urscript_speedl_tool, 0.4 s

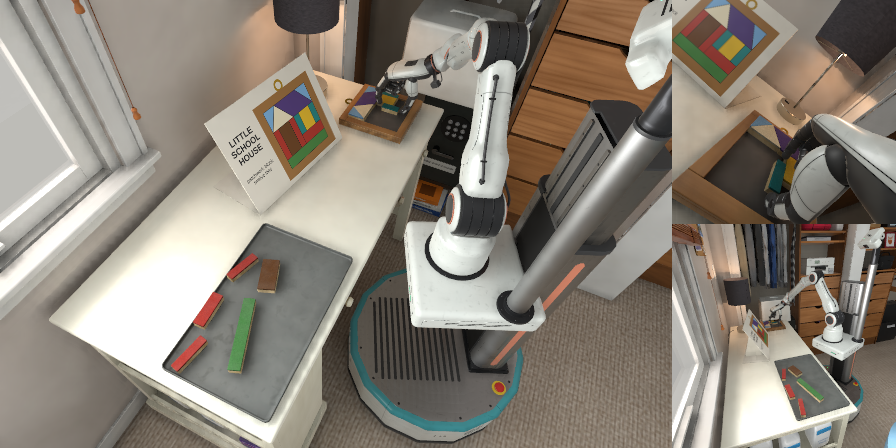R 219 933 1259, -14 99 7, -90 -16 41, 42, tips 21 23 176, 21 110 178, 9 62 105, -14 58 92, -30 56 84. Base. Camera 1760, 2 79 61, 100 -3 0

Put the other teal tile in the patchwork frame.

speedl(in_tool([-0.003, 0.033, -0.001, -0.15, -0.02, 0.01]), a=5)
rq_move(176)
set_thumb([0.000, 0.000, 0.000])
set_index([0.000, 0.000, 0.000])
set_middle([0.000, 0.000, 0.000])
set_ring([0.000, -0.003, 0.003])
set_little([0.000, 0.000, 0.000])
set_base([0.000, 0.000, 0.000])
